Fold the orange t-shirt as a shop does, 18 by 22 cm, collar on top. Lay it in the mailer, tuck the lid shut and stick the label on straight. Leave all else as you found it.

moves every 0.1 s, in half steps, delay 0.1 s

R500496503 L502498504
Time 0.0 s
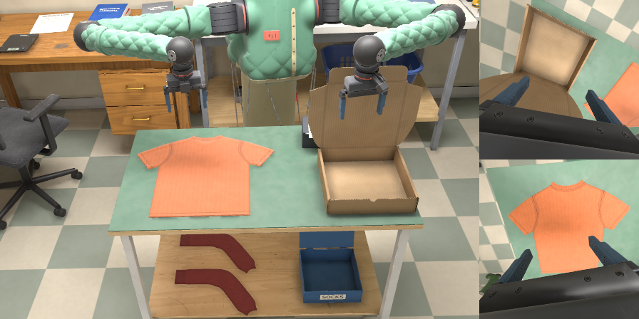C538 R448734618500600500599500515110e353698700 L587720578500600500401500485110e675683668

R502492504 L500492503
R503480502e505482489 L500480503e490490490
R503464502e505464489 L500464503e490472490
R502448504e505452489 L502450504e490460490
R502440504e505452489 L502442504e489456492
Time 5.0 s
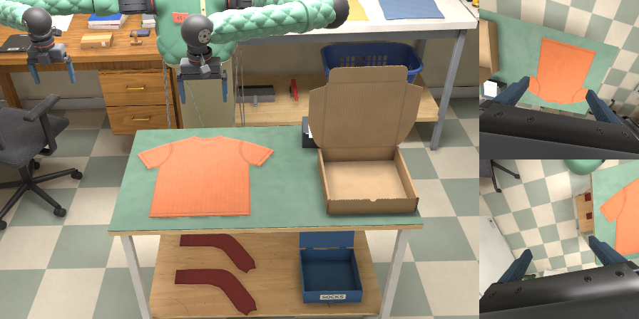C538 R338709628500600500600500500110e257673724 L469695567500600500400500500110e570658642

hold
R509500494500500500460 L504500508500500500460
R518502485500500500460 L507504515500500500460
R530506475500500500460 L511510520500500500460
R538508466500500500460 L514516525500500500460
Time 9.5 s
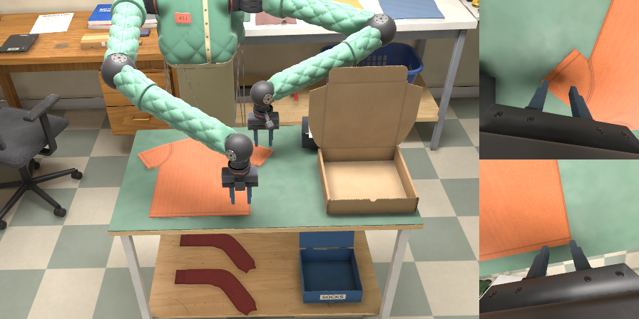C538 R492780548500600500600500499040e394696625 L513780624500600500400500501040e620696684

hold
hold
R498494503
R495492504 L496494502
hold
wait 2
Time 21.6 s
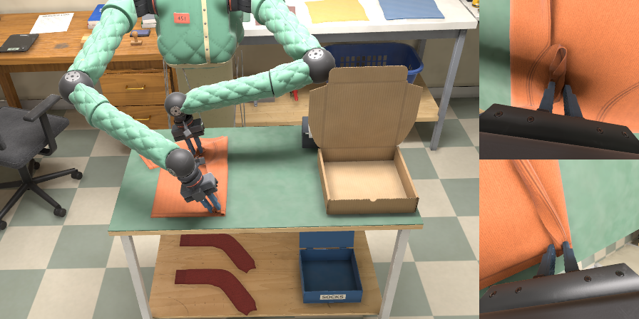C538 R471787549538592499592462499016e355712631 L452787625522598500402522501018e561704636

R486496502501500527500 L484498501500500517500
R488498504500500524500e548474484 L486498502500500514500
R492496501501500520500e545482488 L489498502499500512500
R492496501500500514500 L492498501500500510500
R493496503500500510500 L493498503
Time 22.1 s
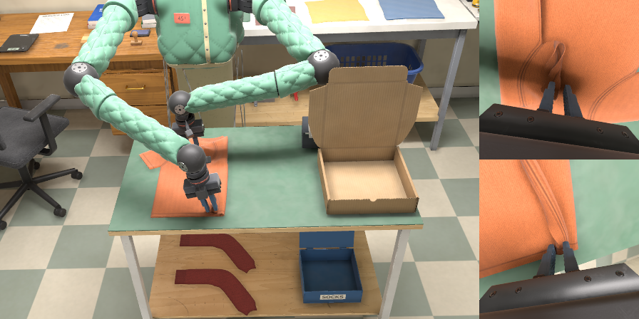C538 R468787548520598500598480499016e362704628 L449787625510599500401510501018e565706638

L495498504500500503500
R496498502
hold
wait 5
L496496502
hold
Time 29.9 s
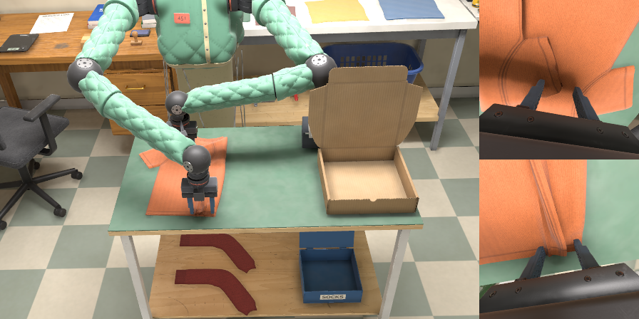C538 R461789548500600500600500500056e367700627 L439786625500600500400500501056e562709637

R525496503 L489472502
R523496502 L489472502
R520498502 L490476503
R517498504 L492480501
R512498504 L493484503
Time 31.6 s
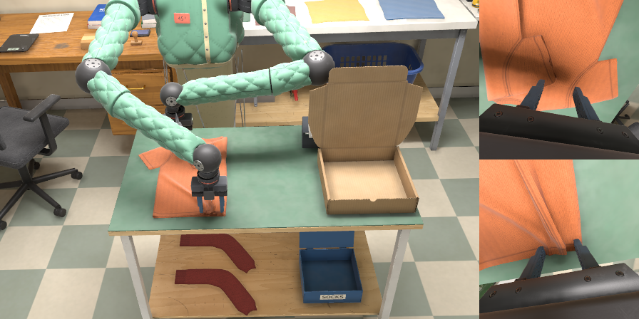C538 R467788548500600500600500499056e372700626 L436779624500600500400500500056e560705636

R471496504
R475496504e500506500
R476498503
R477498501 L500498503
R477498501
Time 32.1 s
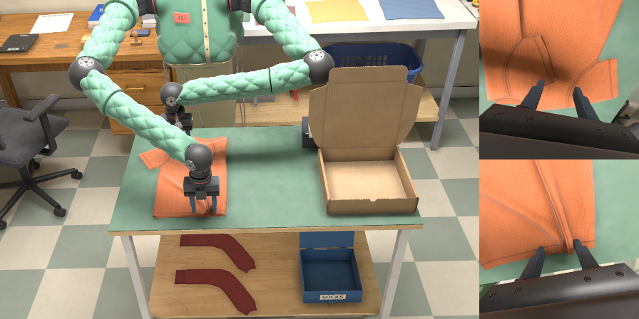C538 R461788548500600500600500499056e366699627 L436779624500600500400500500056e560705636

R482496502
R486496502
R489496502
hold
hold
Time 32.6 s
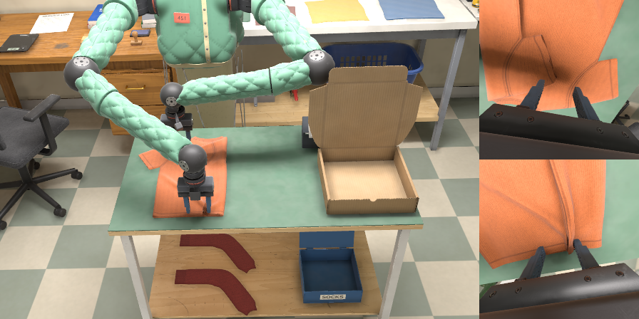C538 R457788548500600500600500499056e363698627 L436779625500600500400500500056e560705636

hold
R495496504
R490496503
R483494503
R481494503
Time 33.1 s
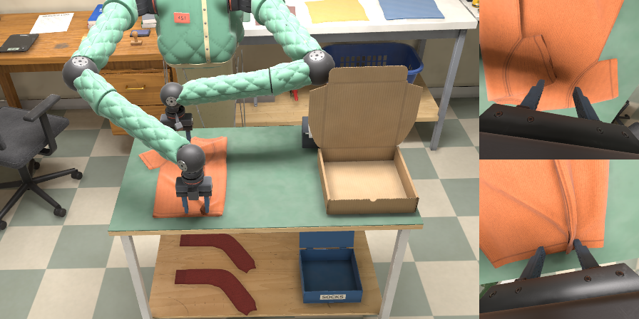C538 R455788548500600500600500499056e362698628 L436779625500600500400500500056e560705636

R473494503
R469494503
R467494501
R469494503
R471492504
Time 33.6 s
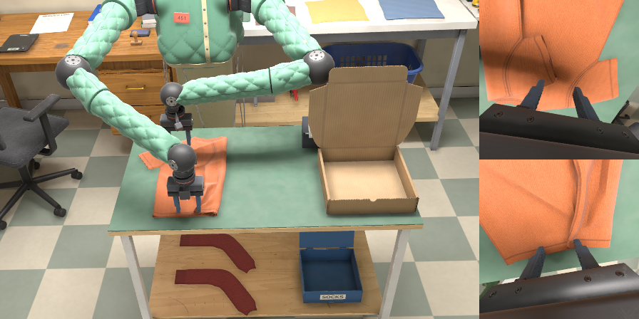C538 R448788548500600500600500499056e355697629 L436779625500600500400500500056e560705636

R471488504
R472484502
R472480502
R476482503
R481484503
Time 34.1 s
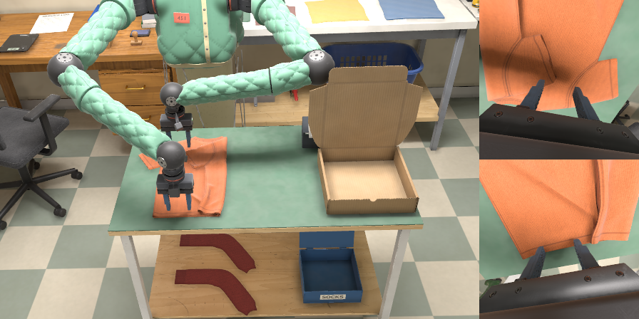C538 R441784548500600500600500499056e349695631 L436779625500600500400500500056e560705636

R486486502
R490488503
R496492502
hold
hold
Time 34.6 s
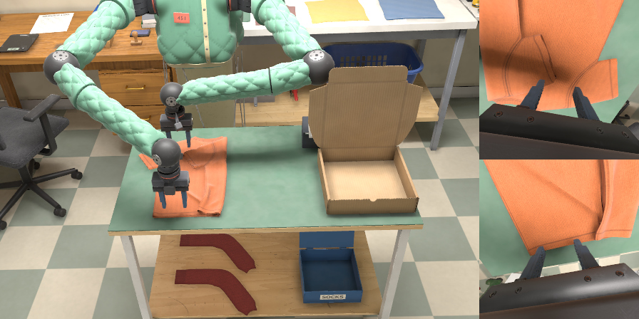C538 R438782548500600500600500499056e347694631 L436779625500600500400500500056e560705636

hold
R493498503500500500480 L489498502499500502482
R488498504 L478498504
R481496503 L465498505
R479496502 L455496505
R472496502 L444498507
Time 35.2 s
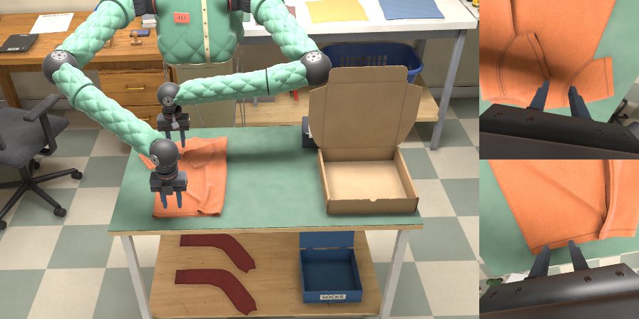C538 R435782549500600500600500499036e344694632 L431779625500600500400500501038e554706633

R469498503 L438498508
R469496503 L438500508
R475496504 L440500509
R479496502 L444500510
R480498501 L448500508
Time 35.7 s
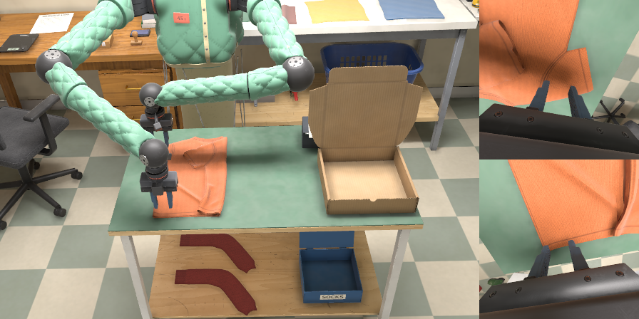C538 R428782549500600500600500499036e339694634 L415779626500600500400500500038e538708629

R482502502500500497500 L451506507
R486508502501500496500 L455512508
R489514502501500496500 L463522508
R492518501499500494500 L471528507
R496514502 L479526505
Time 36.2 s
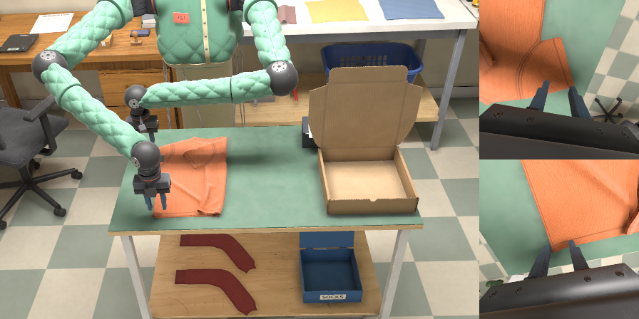C538 R423785549503600500600497499036e335697636 L403783628500600500400500500038e527711628

R499508502500500497500 L488518504
R502502501 L495508504
hold
L500496503
hold
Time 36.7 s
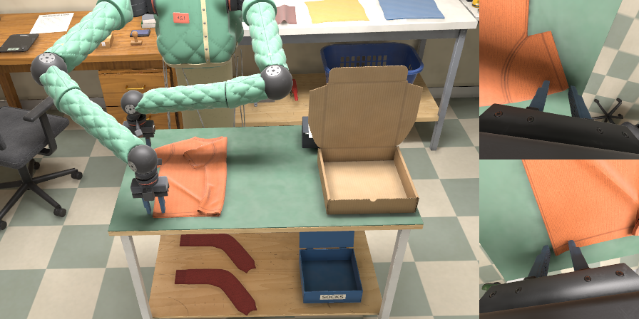C538 R423787548505600500600495499036e334698636 L400787628500600500400500500038e525713628

hold
hold
R503496502
R504496501e521506490 L504496501
hold
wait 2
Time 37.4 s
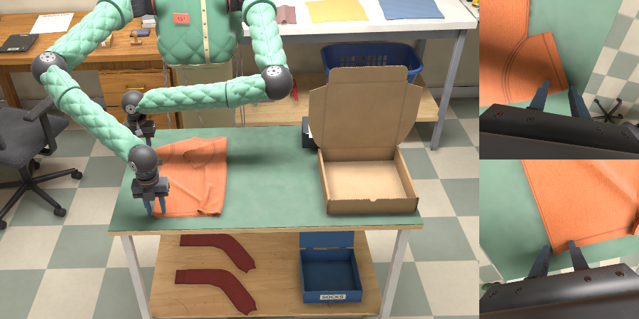C538 R423787548505600500600495499036e335697636 L401787628500600500400500500038e525713628

hold
R502500504 L500500503
R502502504 L500502503
R503504502 L502506504
R502506501 L502508504
R502508504 L502510501500502500500
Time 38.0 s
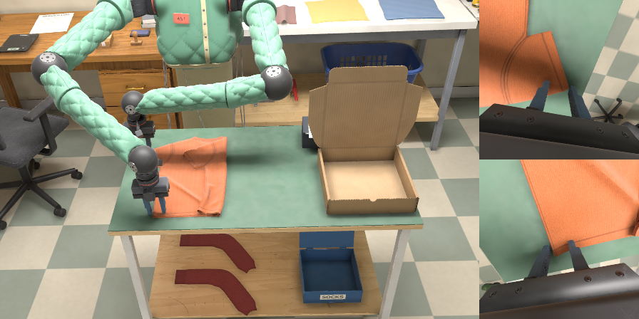C538 R423789548505600500600495499036e335698636 L400788628500600500400500500038e525714628

R500508503 L502510501
R502506501 L500506503
R502504501 L500504503
hold
hold
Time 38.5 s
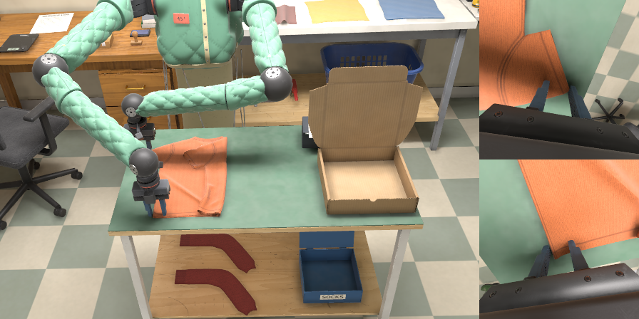C538 R423791548505600500600495499036e335699636 L400790628500600500400500501038e524715628

R502500504500500500491 L503502502502500501490
L506502502
R503500502 L509502501
L509502501500500500497
hold
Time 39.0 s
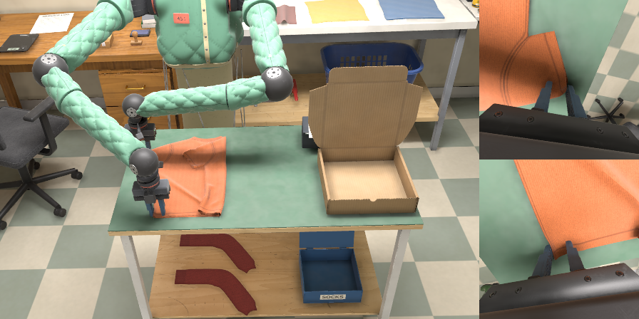C538 R424791548506600500600494499027e335699636 L401791628500600500400500501025e526715628

hold
hold
R503502502499500502490 L505502503500500500490
L508502503
L509502501
R503502502 L509502501
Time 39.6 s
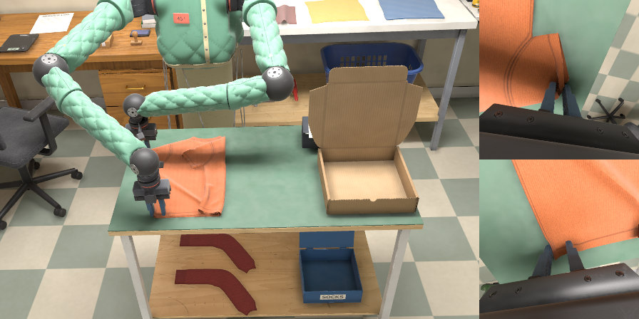C538 R424790548505600499600495499017e336699635 L402790628500600500400500501015e526715628

R503502502500502500497
hold
hold
R500502503
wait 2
R500502503502498501493 L506502502500500500493
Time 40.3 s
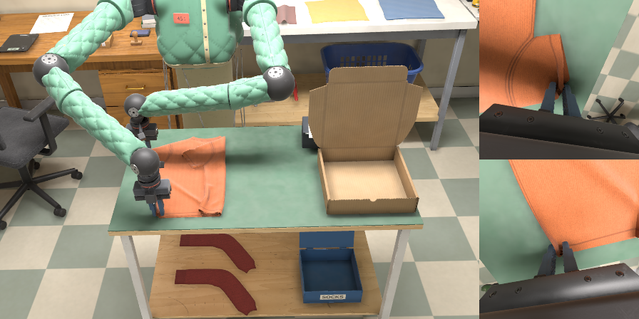C538 R424790548506600499600494499014e336699635 L403790628500600500400500501015e527715628

R500502503502498501493 L506502502500500500493
R503502502499500502495 L506502502500498500493
L506502502500498500495
L506502502500500500500
R502502504 L506502502
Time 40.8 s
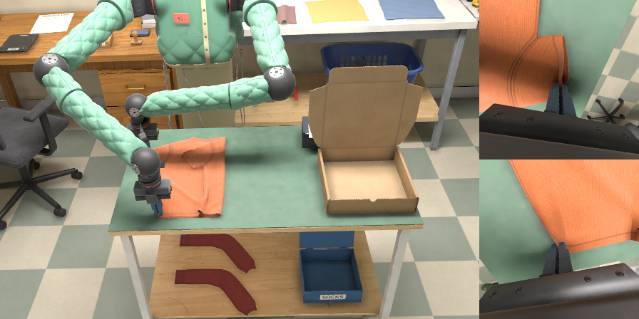C538 R424790548505600499600495499003e336699635 L403790628500600500400500501004e527715629

hold
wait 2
L503496502
R502500504 L503492502
R502496504 L506484502
R503494502 L506476502
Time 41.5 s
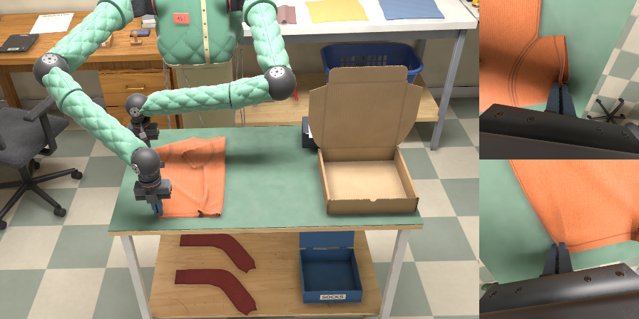C538 R425790548505600499600495499003e336699635 L404790628500600500400500501004e528714628

R503490502 L508468503
R505486503 L510462502
R506482502 L516456501
R509482501 L520454502
R509482501 L528456502
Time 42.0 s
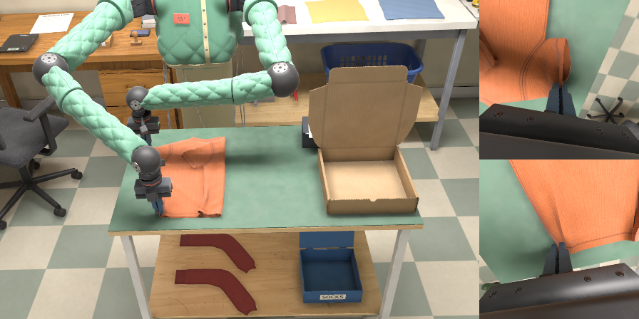C538 R425788548505600499600495499003e336697635 L406781628500600500400500501004e532709628

R510484502 L533456501
R513484502500500503500 L539458500500500503500
R515484503501500506500 L540462501501500506500
R516484501501500508500 L546466500500500507500
R516486501499500512500 L550468501500500510500
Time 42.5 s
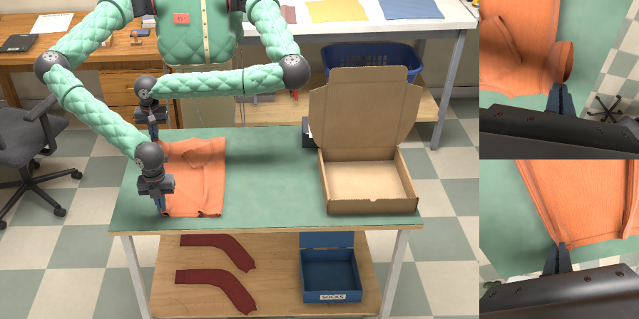C538 R428784548503600500600497499003e339695634 L416771628497600500400497501004e544704630

R518486503499500512500 L553470501501500513500
R518486503501500513500 L555474502501500513500e575498526
R519488501501500513500 L558480501499500512500
R519490501501500513500 L556484500499500512500
R518492503501500513500 L559488500501500513500
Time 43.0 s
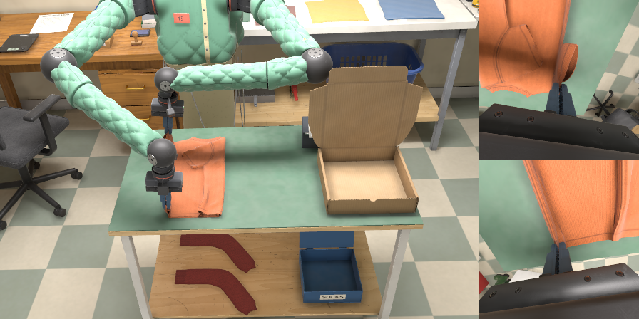C538 R433782548492600500600508499003e348691631 L430765628487599500401487501004e564703637

R518492503498500513500 L559492500501500513500
R519494501498500513500 L560498501500500510500
R519496501501500513500 L557502503500500510500
R516498501501500513500 L553506501501500513500
R515498503499500512500 L553510501501500513500
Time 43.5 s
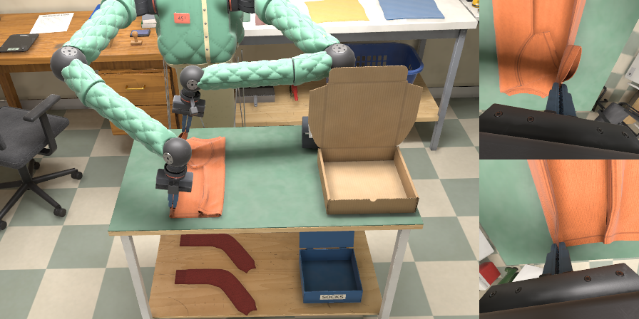C538 R438781548480598501598520499003e358689628 L446764628476597500403476501003e584706649

R513500502499500512500 L550516501499500512500
R513502502501500513500 L546520500499500512500
R512504501501500513500 L543522501499500512500
R512504501499500512500 L540526501501500513500e545514544
R508506503499500512500 L536530501501500513500e537516541
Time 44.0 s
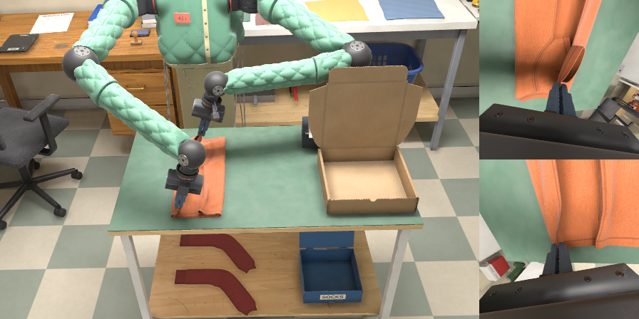C538 R442782548469595501595531499003e367689626 L459769628465594500406465501003e600710662

R509506504501500513500 L532532500499500512500e535526541
R506508502501500513500 L526536501499500512500e528528537
R506508502499500512500 L520536502499500512500
R503508502499500512500 L516536501500498510500
R502506501500500510500 L510532502500500510500
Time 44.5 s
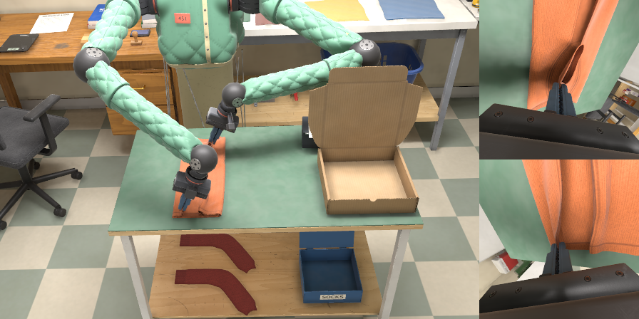C538 R444785548459591501591541499003e376690625 L467779627455590500410455501003e608715672

R500504503500500507500 L506526502500500507500
R499504502500500507500 L502522501501500506500
R499502502 L499514502499500504500
R498502503500498503500 L499510502
L498504503
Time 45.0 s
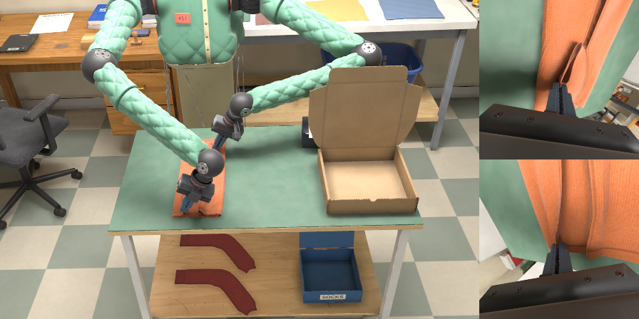C538 R445787548454589501589547499003e379691625 L468786627450587500413450501003e610719676

hold
R499496502
hold
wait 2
R496496502 L496498502
R493498503
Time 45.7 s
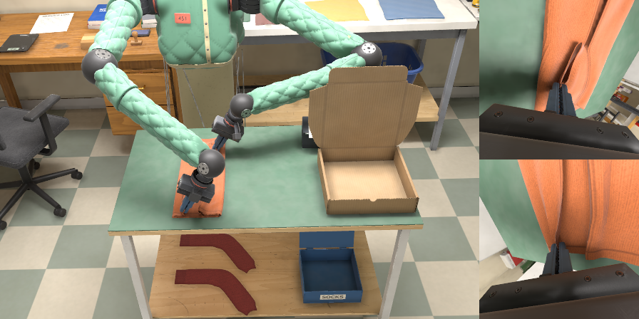C538 R445787548453588501588547500003e380691625 L468786627450587500413450501003e610719675

L496498502
hold
hold
R496494502500502497500 L493490503
R493494503499502494500 L489482502501500496500
R489492502500500493500 L483474503501500491500
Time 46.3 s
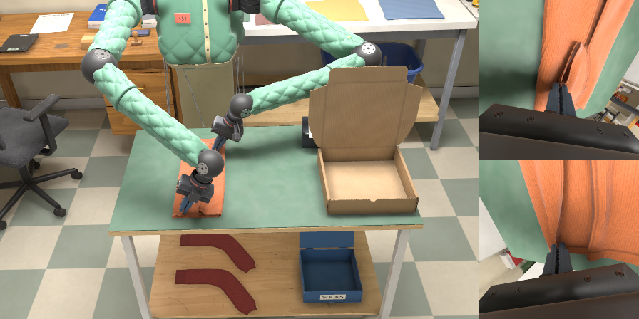C538 R444787548454589501589546499003e377691625 L467785627450587500413450501003e609718674

R489492502499500492500 L478468504501500488500
R486492502499500487500 L472460502500500486500
R483494503499500484500 L464458502500500483500
R482494502499500484500 L460462501498500482500
R482496502499500484500 L456468503499500480500
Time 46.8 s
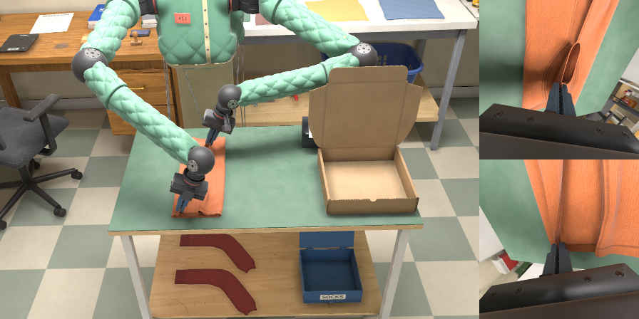C538 R441786548464593500593536499003e368691626 L460777627462592501408462500003e599714663

R483496503500500483500 L456472503499500480500e433476439
R483496503500500483500 L453474504499500480500
R483496503500500483500 L450478502500500478500
R485498504499500484500 L447482502500500478500
R483498503499502487500 L452486503499500480500
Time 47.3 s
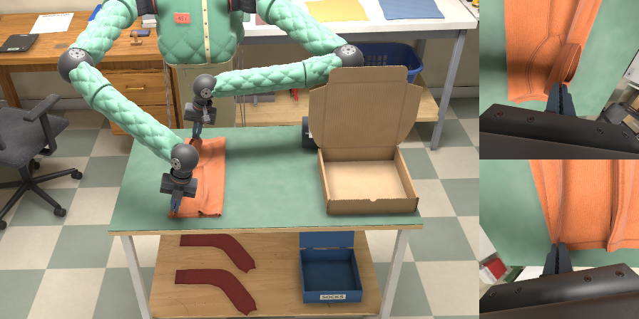C538 R437786548478598500598522499003e356692628 L448771627479598501402479500003e581707647

R488498504501500488500 L461490504499500484500
R490496503500500490500 L471494504498500489500
R495496504500500493500 L478494504499500492500
L489496502
R499498502 L496498502
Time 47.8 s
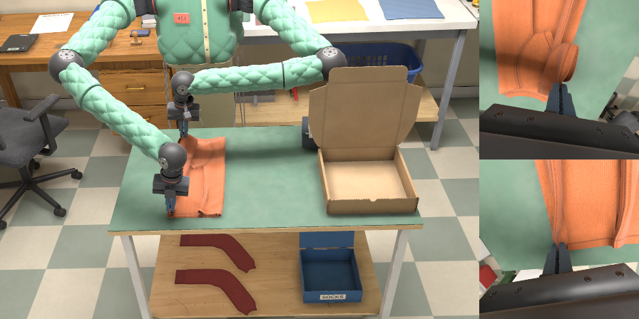C538 R434786549486599500599514499003e351693630 L440769628491600500400491501003e569705640

L499498502
hold
R499496502
hold
hold
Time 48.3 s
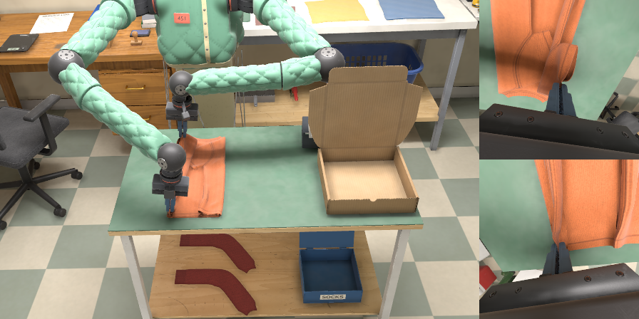C538 R434786548486599500599514499003e351693630 L440769627491600500400491501003e569705640

hold
R500496503
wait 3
R499496502499500502500 L505498503
R502496501499500504500 L510500502500500503500
R503496502498500506500 L519500501500500507500
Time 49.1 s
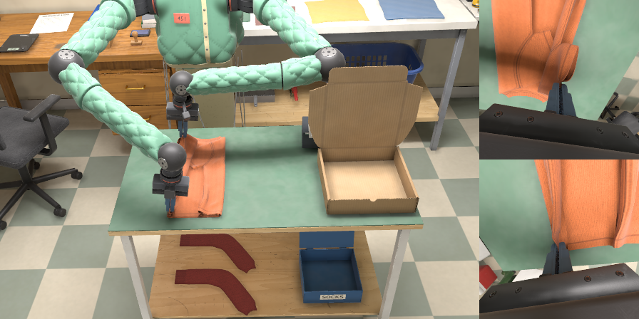C538 R434786548485599500599515499003e352693629 L441770628490599500401490501003e571705641

R504498501500500507500 L524502500500500510500
R504496501500500510500 L530504502500500510500
R506496502501498513500 L532506503501500513500
R506498502500498514500 L536510501500500517500
R506498502499500516500 L539516500500500517500
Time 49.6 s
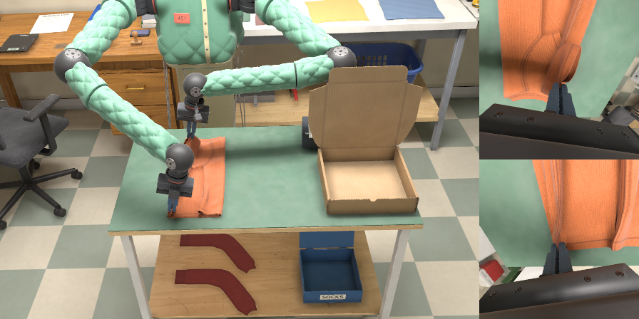C538 R436786548475597500597525499003e358691628 L448772627479598501402479501003e584709649

R506498502499500519500 L539520500499500519500
R506498502499500519500 L535522502501500520500
R506498502500500517500 L530524502501500520500e550524547
R503498502500500517500 L526528501499500519500
R503498502500500514500 L522530500500500517500
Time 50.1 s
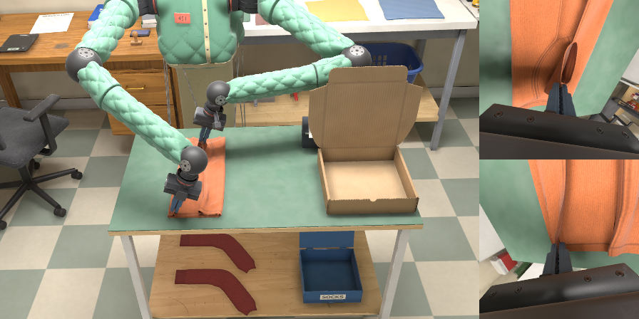C538 R438786548460592500592540499003e369690626 L458778627462592500408462501003e599715662

R502498501500500514500 L516528501500500517500
R502498501499500512500 L510526502500500514500
R502500504500500510500 L508522503500500510500
R499500502500500507500 L503516502500500507500
R500498503499500504500 L502512501498500506500
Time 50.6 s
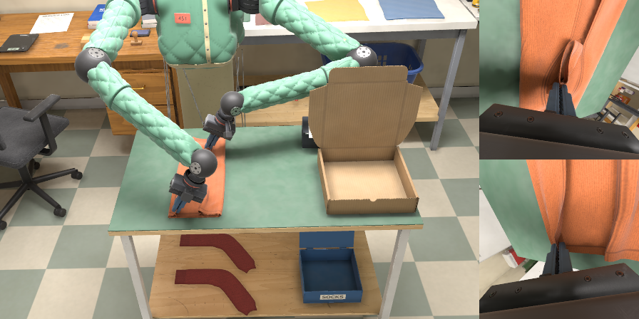C538 R439787548451587500587549499003e376691625 L461785627451587501413451501003e605720670

hold
hold
hold
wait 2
R499498502500500497513 L499498502502500497513
R499498502500500493500 L499498502500500493500
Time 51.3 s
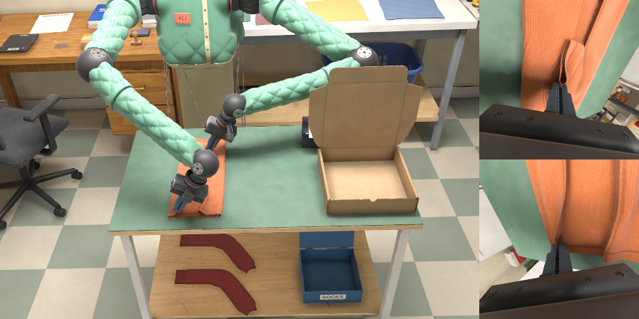C538 R439787548450587500587550499003e376691625 L462786627450587500413450501003e605721671

R499498502501500488500 L499496502500500490500
R500496503500500486500 L500496503500500486500
R505496503501500481500 L505496503499500480500
R508496503500500478500e486516502 L508496503499500477500
R509496501500500476500e483516503 L510496502500500476500
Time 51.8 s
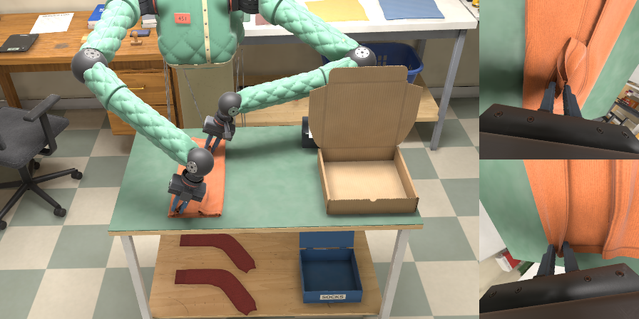C538 R440787548462592500592538499016e369691626 L463786627462592500408462501016e601718666

R510496502500500476500 L513496502500500476500
R510498502500500476500 L516496501500500476500
R515500503500500476500 L519498501500500476500
R517498500498500474500 L522498500500500476500
R520498502500500476500 L525498503500500476500
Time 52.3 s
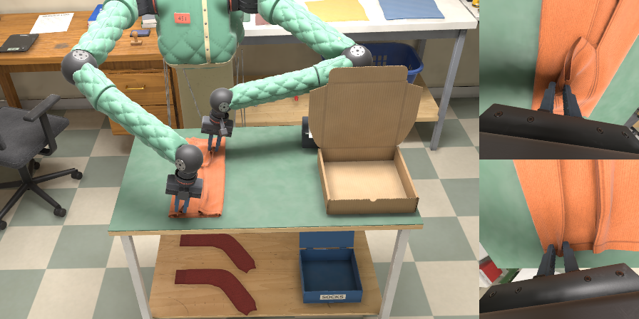C538 R443787548482598500598518499016e360694628 L467786627482598501402482501016e596713660

R519498504500500478500 L525496503499500477500
R516498501500500483500 L520498502500502483500e484486484
R513498502499500487500 L516500501500500486500e488488486
R510498502500500490500 L512498501500500490500
R505498503 L505498503
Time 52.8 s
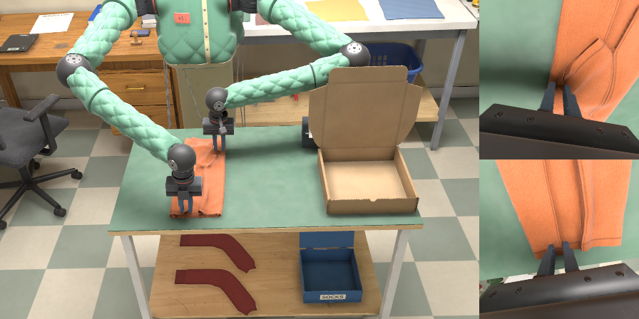C538 R448787548498600500600502499016e356697629 L473786627498600501400498501016e594709657

hold
hold
L499496502
hold
R499488502 L499490502
R499476502e517492497 L499476502e493484495
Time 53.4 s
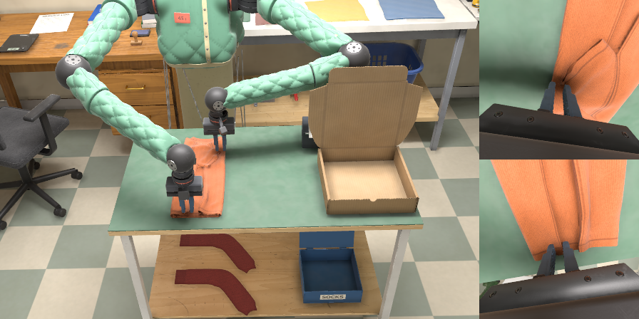C538 R449787548500600501600500499016e356697629 L474786627500600501400500501016e594709657

R499460502e517478497 L498462503e493470495
R498450503e514470498 L498450503e495460497
R498454503e516474499 L498454503e495466497
R496462502e517478497 L497460500e492470497
R499460502e517476497 L497460500e492466497
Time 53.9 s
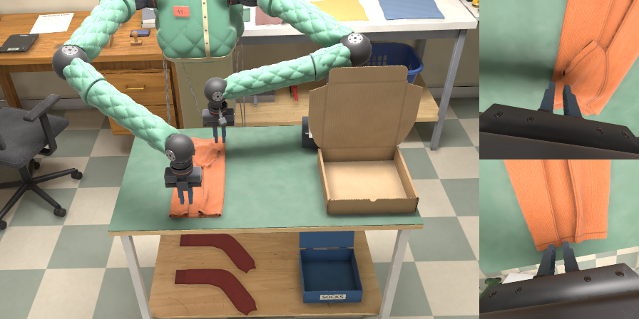C538 R448776548500600500600500499016e356687629 L474775627500600501400500501016e594699657

R499456502e517472497 L499456502e492462497
R499456502e517472497 L499456502e492462497
R498454503e517470497 L499454502e495462497
R498458503e517476497 L498460503e495468497
R499462502e517480497 L498464503e494472498
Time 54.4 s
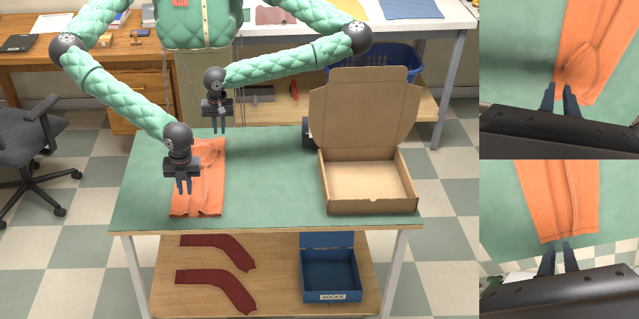C538 R449766548500600500600500499016e356676629 L474764627500600501400500501016e594688657

R499462502e518478498 L499462502e494468498
R499458502e519472497 L499458502e492462497
R498464503e519476497 L498464503e492466497
R498478503e519488497 L498478503e492480497
hold
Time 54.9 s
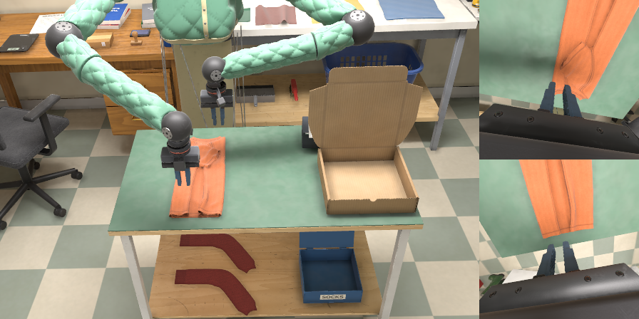C538 R449757548500600500600500499016e356667629 L474756627500600500400500501016e594679657

hold
hold
hold
R498494503
B501496500
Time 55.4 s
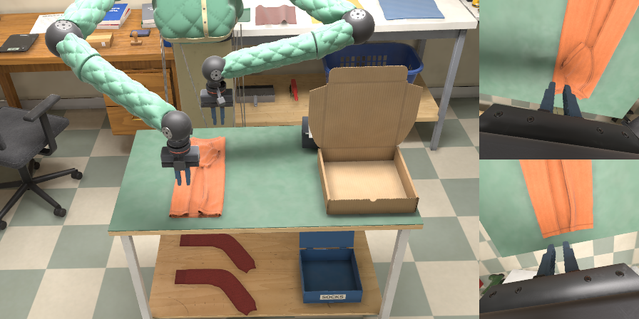C538 R449758548500600501600500499016e356667629 L474756627500600501400500501016e594679657

B502486500
B505473500
B508460501
B509450501
B510444501
